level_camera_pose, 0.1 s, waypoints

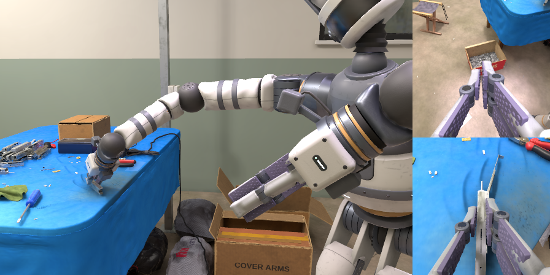R -360 381 1103, -46 63 62, 80 0 59, 12. L 51 185 440, -70 64 32, 41 0 91, 2. Camera 415, 0 22 98, 100 0 0
R410595526454563562580500559012 L513546360430564532541500591002

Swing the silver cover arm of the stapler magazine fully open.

R410596526454564562580500560000 L513546360430564532541500591006
